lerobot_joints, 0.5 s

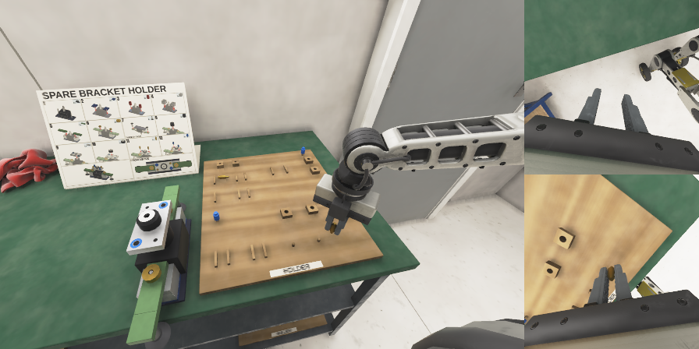R joints 107 73 -122 130 -96 75 110, 324 -279 867, 0 0 -100, -81 -59 0, 11. L joints 132 100 -115 120 -88 108 -16, 291 435 978, -1 0 -100, -62 -79 0, 36. Torso joints 377. Base. Head -20 40. Camera 120 -29 1259, 72 -26 -65, -34 -94 0
{"right_j1.pos": 107.2, "right_j2.pos": 72.6, "right_j3.pos": -121.5, "right_j4.pos": 129.7, "right_j5.pos": -95.8, "right_j6.pos": 74.9, "right_j7.pos": 110.2, "right_grip.pos": 10, "left_j1.pos": 131.9, "left_j2.pos": 100.1, "left_j3.pos": -115.4, "left_j4.pos": 119.9, "left_j5.pos": -87.7, "left_j6.pos": 107.7, "left_j7.pos": -16.4, "left_grip.pos": 33, "t1.pos": 376.6, "forward.pos": 0.0, "left.pos": 0.0, "turn_left.pos": 0.0, "pan.pos": -20.0, "tilt.pos": 40.2}

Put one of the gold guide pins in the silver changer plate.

{"right_j1.pos": 107.2, "right_j2.pos": 72.3, "right_j3.pos": -121.4, "right_j4.pos": 129.7, "right_j5.pos": -95.7, "right_j6.pos": 74.9, "right_j7.pos": 110.4, "right_grip.pos": 0, "left_j1.pos": 131.9, "left_j2.pos": 100.3, "left_j3.pos": -115.2, "left_j4.pos": 120.0, "left_j5.pos": -87.7, "left_j6.pos": 107.8, "left_j7.pos": -16.4, "left_grip.pos": 33, "t1.pos": 376.7, "forward.pos": 0.0, "left.pos": 0.0, "turn_left.pos": 5.2, "pan.pos": -20.0, "tilt.pos": 40.2}
